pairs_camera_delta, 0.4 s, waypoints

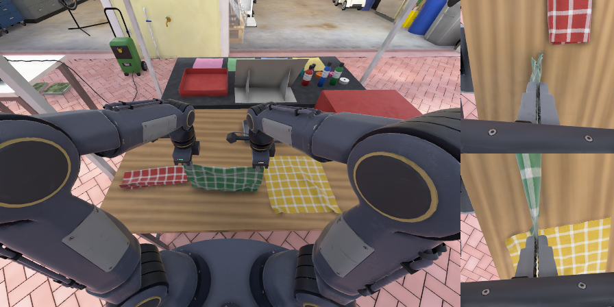R 97 48 604, 6 62 78, 4 -78 62, 3. L -148 39 611, -6 62 78, 5 -78 62, 2. Base. Head 0 52. Camera 693, 0 -62 -78

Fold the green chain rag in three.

R: position x=+3 y=-8 z=+32 rotation rx=+0.2 ry=-0.2 rz=+0.2 grip=+2 | L: position x=+2 y=-8 z=+32 rotation rx=+0.1 ry=+0.0 rz=-0.1 grip=-2 | base forward=+0 left=+0 turn_left=+0.0
